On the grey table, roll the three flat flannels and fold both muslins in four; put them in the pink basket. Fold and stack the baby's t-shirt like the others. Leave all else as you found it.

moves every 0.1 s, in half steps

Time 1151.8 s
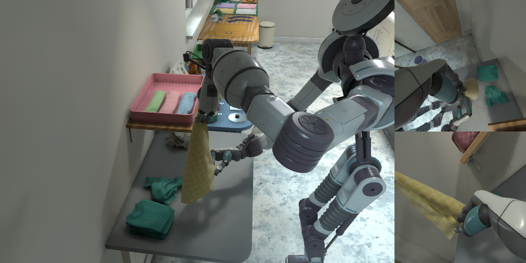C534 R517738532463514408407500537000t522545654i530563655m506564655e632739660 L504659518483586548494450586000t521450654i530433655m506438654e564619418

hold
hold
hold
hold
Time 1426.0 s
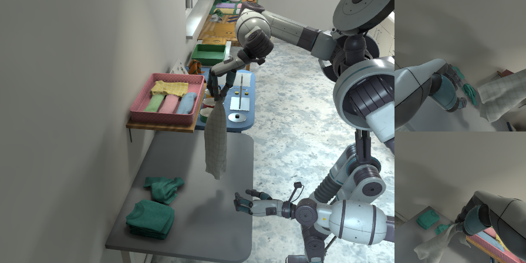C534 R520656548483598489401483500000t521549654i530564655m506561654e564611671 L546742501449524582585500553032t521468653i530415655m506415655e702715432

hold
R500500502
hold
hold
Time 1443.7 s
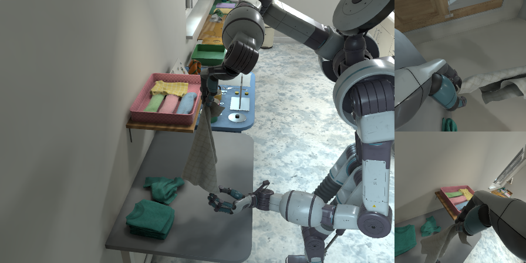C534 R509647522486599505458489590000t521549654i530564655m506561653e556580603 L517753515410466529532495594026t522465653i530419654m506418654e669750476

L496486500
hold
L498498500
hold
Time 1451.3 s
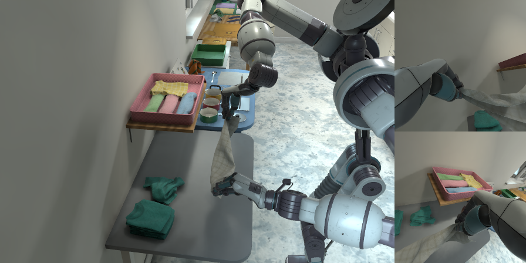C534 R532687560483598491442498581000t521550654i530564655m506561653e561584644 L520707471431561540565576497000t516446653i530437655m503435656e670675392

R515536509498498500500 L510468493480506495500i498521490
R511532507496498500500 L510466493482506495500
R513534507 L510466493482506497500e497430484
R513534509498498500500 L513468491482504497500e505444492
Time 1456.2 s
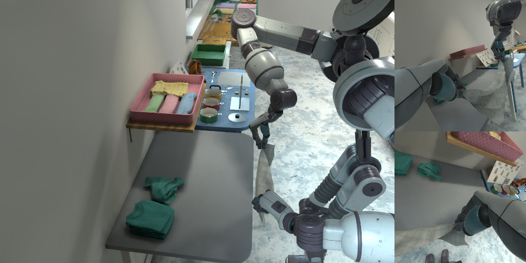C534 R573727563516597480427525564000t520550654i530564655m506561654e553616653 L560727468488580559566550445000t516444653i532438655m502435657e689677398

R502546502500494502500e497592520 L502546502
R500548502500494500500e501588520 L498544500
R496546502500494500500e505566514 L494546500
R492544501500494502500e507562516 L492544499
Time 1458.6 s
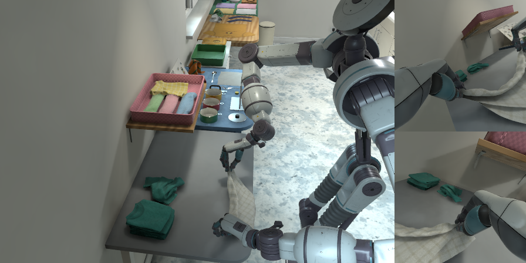C534 R536765568479595477403483519000t519549654i530563655m506562654e571667678 L523765473467585541576550459000t517443653i532437655m503435656e659695399

R461518511495482514500e524510526 L462516507494488504500e457492491
R464514508495484514500e515502519 L464514506494490502500e455488491
R476510506495490510500 L476510504e469490492
Le488494497
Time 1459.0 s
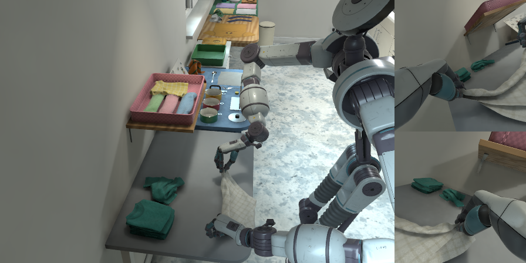C534 R529768569474592472403476510000t519549654i530562655m506562654e575668682 L517767474464586537578549462000t517443653i532437655m503435656e651693397

hold
L500498500500498502500
L502502500
hold
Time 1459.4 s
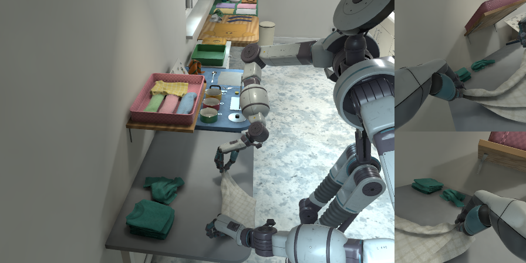C534 R530767569474592472404476510000t519549654i530562655m506562654e575668682 L517767474463585537578550462000t517443653i532437655m503435656e651693398

hold
hold
L498500500
R498500498
hold
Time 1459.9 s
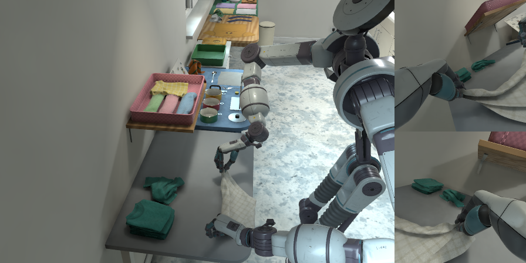C534 R529767569474592471404476510000t519549654i530562655m506562654e575668682 L517767474463585537578550462000t517443653i532437655m503435656e651693398

hold
hold
R492510501500498502500 L492506501
R482518503500494506500 L484510503
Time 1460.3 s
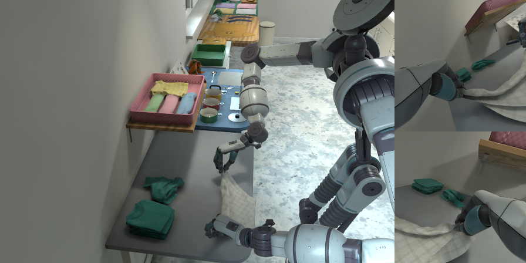C534 R528769569473592471404475509000t519549654i530562655m506562654e575668682 L516768474463585537578550462000t517443653i532437655m503435656e651694398

R476524504500494506500 L480514503500498502500e489522511
R474522506500494506500e512522505 L478514504e493524513
R478522504500494506500e523534510 L482516503502498502500e493526515
R478520506501494508500 L480510501502498504500e491524515
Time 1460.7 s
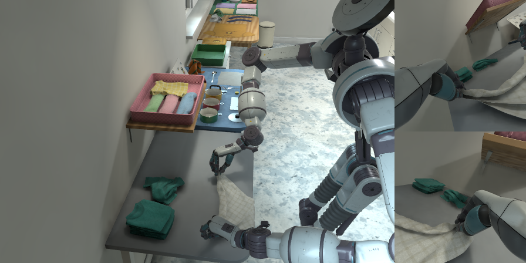C534 R523773569471591471404471505000t519549654i530562655m506562654e577673683 L511770475462584537578552463000t517443653i532437655m503435656e648699400

R478524506500494506500 L482516501500496502500e493524515
R478524506500494506500 L480514503e493526517
R476522506500494506500 L478514504500498502500e491524517
R480522503498494506500 L482514503500498502500
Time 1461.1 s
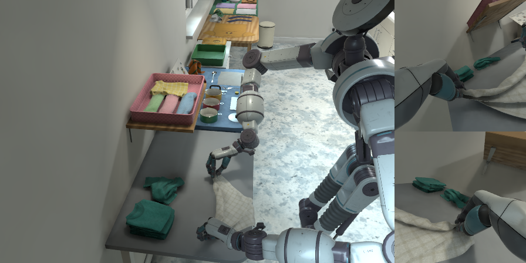C534 R519778570468590470406467501000t519549654i530562655m506562654e578676682 L507774476460584537577553465000t517443653i532437655m503435656e647704404

R486512503 L488508503
L496502498
R500500500
hold
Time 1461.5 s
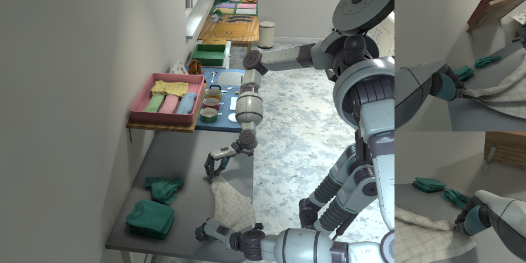C534 R517779571467589469406466500000t519549654i530562655m506562654e579677682 L506774476459584537577553465000t517443653i532437655m503435656e646705405

hold
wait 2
Rt506528488i499483492m500495496
Rt504510495i500499498m500506499
Rt502492499i498507498m500514500
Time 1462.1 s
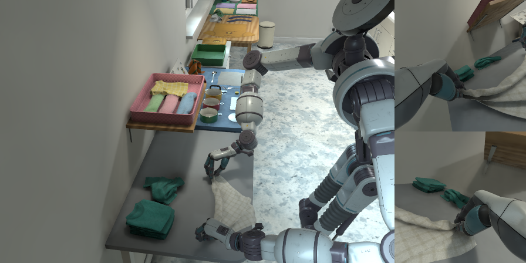C534 R517779571467589469406466500000t520550653i532564655m506564653e578677682 L506774476459584537577553465000t517443653i532437655m503435656e646705405

Rt502487500i498517501m500515501
Rt503484501i499517500m500512502
Rt501492501i500510500m500505501
Rt500498500i500502499
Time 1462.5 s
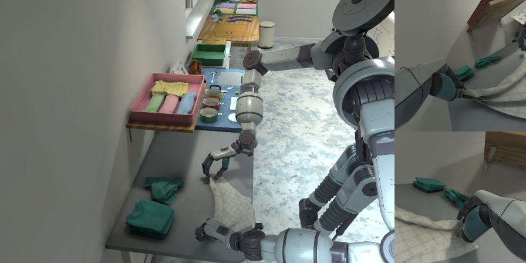C534 R517779570467589469406466500024t522536653i530581654m506580654e578677682 L506774476459584537577553465000t517443653i532437655m503435656e646705405

Rt500501500i500499500
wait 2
R500486502500498502500t500497500i500503500m500503500
R498474506500496504500t500494500i500506500m500506500
R500466506500496506500
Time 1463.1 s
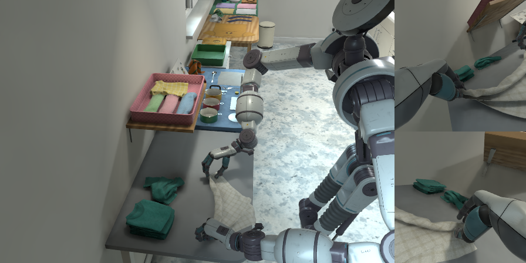C534 R517776571467589468407464499029t521534653i530583654m506583654e579676684 L506774476459584537577553465000t517443653i532437655m503435656e646705405

R502468506500496504500t500499500i500501500m500501500e505480514
R508468499500496504500t500497500i500502500m500502500e503480512
R510470499502496506500t500494500i500506500m500506500e503482510
R518476495502496506500t500491500i500508500m500508500e505490510
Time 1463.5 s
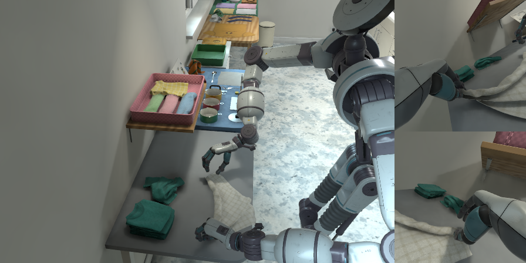C534 R519770571464588468408461496038t521529653i530587654m506587654e580672686 L506774476459584537577553465000t517443653i532437655m503435656e646705405

R518472495502496506500t500494500e503490510
R518472495500496504500e503488510
R518474495500496504500
R516472493502496506500
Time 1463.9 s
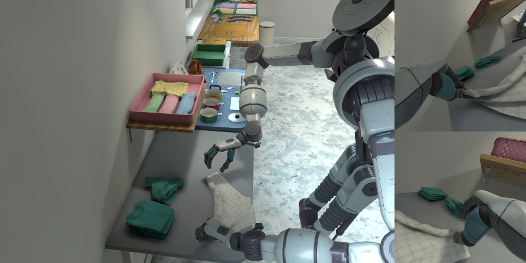C534 R522764570462587468410458493049t521523653i530593654m506593655e581670688 L506774476459584537577553465000t517443653i532437655m503435656e646705405

R518476495502496504500
R512484497
R504494500500498502500
hold
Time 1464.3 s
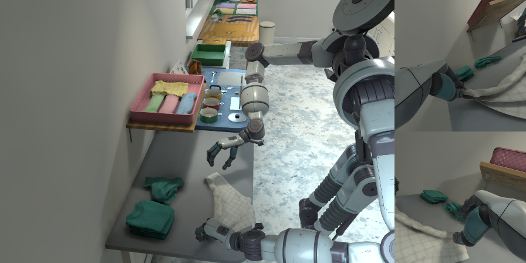C534 R524761570461586468411456491049t521523653i530593654m506593655e582669689 L506774476459584537577553465000t517443653i532437655m503435656e646705405

R500500500500500500500
R500500500
hold
R504500498t500498500i500501500m500502500
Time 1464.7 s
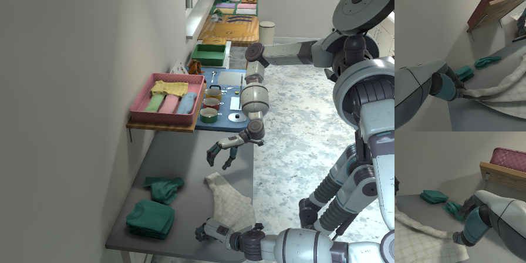C534 R524761570461586468411456491049t521523653i530593654m506593655e582669689 L506774476459584537577553465000t517443653i532437655m503435656e646705405

R521500491500498504500t500495500i500505500m500505500e500508496
R541500483501496508500t500492500i500508500m500508500e504518494
R553502478501496510500t500491500i500508500m500508500e506528494
R554502476501496510500e510534493
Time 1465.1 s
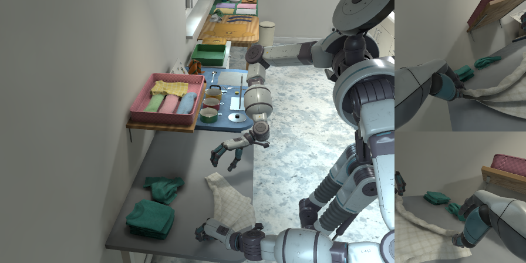C534 R531760567457585468413452489065t521516653i530601654m506601655e582672689 L506774476459584537577553465000t517443653i532437655m503435656e646705405

R554504476501496510500e522548496
R552502474501496510500e532558500
R552506474501498510500e528556496
R552506470501498510500e515546487
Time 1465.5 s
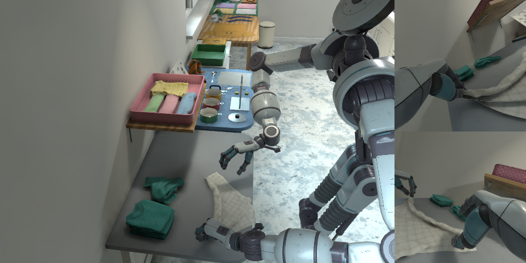C534 R542761562453582467417446486070t521513653i530603654m506603655e587683688 L506774476459584537578553465000t517443653i532437655m503435656e646705405

R550506466501498510500e502542476
R548510463503500510500e498546468
R545510457503502508500e495552460
R543508455503502508500e495550456
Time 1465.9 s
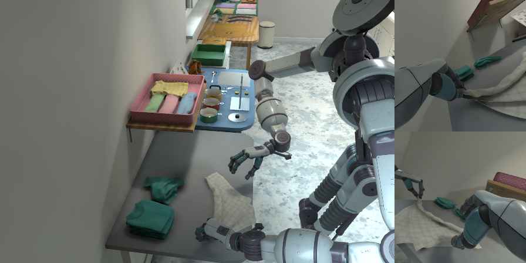C534 R551762554447579468421441486070t521513653i530603654m506603655e587692682 L506774476459584537577553465000t517443653i532437655m503435656e646705405

R547512455503502508500e497552452
R545512453503502510500e499554450
R545512453503502510500e500554448
R543514453505500508500e500554446
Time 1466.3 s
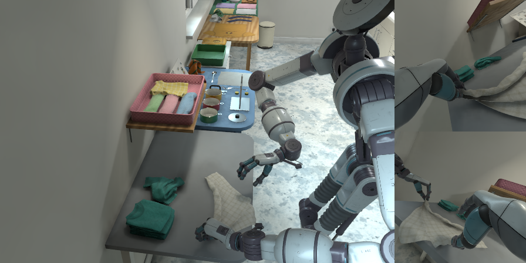C534 R560764545442576470424436486070t521513653i530603654m506603655e587703672 L506774476459584536578553465000t517443653i532437655m503435656e646705405

R543514453505500508500e502552446
R541514451503502510500e506552441
R539518449503506510500e520562438
R536520447505508508500e544578443
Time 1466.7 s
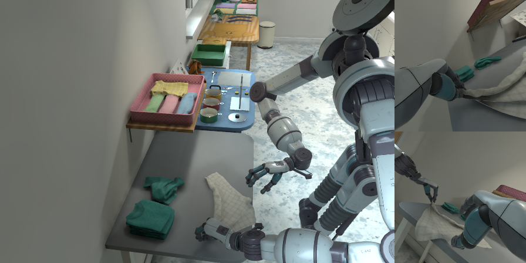C534 R568767535437573473428432485070t521513653i530603654m506603655e589714660 L506774476459584537577553465000t517443653i532437655m503435656e646705405

R536524445507510508500e550578438
R534524446507510508500e556576438
R530524444507510508500e560570438
R530526448504510506500
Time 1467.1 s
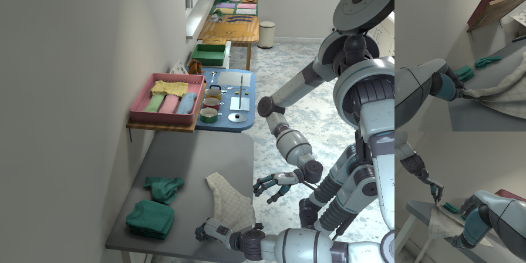C534 R575772524432571481430430487070t521512653i530603654m506603655e600730648 L506774476460584537578553465000t517443653i532437655m503435656e646705405

R518514467502506506500
hold
hold
hold
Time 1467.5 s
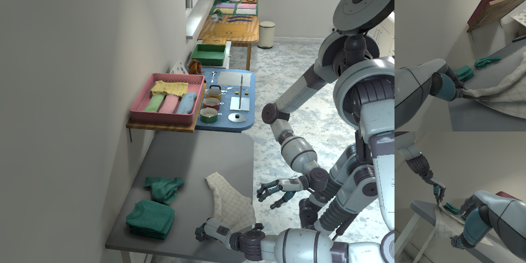C534 R577773520430569484432428488070t521512653i530603654m506603655e603734642 L506774476459584537577553465000t517443653i532437655m503435656e646705405

hold
hold
R495512488500502504500t500498500i500503500m500502500
R489524481501504508500t500494500i500506500m500506500
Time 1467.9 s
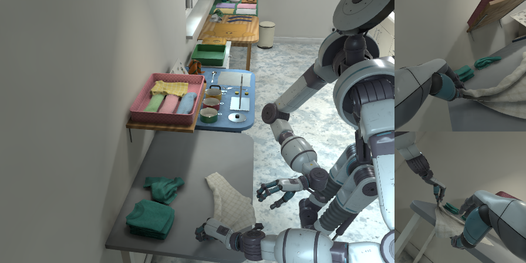C534 R577774520429569484432427488071t521512653i530603654m506604655e603734641 L506774476459584537577553465000t517443653i532437655m503435656e646705405

R486532475501504512500t500492500i500509500m500509500e524524468
R484530475499504512500e536530473
R486530475499504512500e536528471
R486530477499504510500e536526471
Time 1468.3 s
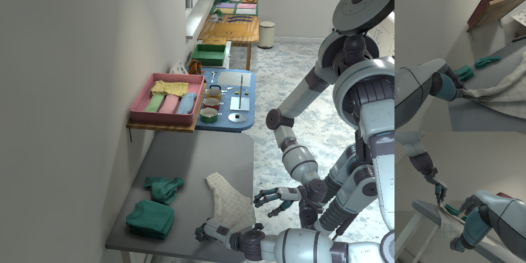C534 R573780515423563487438422491087t521505653i530612654m506612655e609740635 L506774476460584537578553465000t517443653i532437655m503435656e646705405

R485530479501504510500e540524473
R487530481501504510500e532520472
R485522485
R481518489
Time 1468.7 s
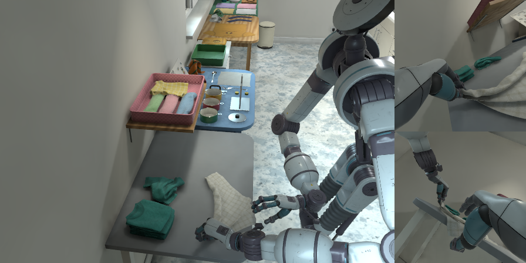C534 R570786511419557489443418492087t521504653i530612654m506612655e615743629 L506774476459584537577553465000t517443653i532437655m503435656e646705405

R479516493
R480514495
R480512497
R480512497
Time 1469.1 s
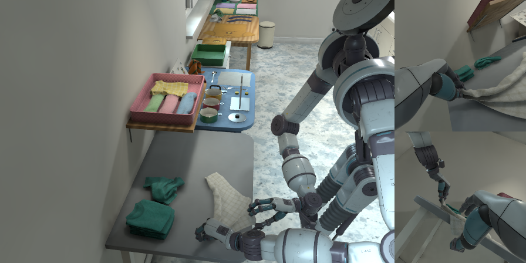C534 R566788510419557489443418492087t521504653i530612654m506612655e614743627 L506774476459584537577553465000t517443653i532437655m503435656e646705405

R480512497
R480508497
R478506500
R478504502e484494499
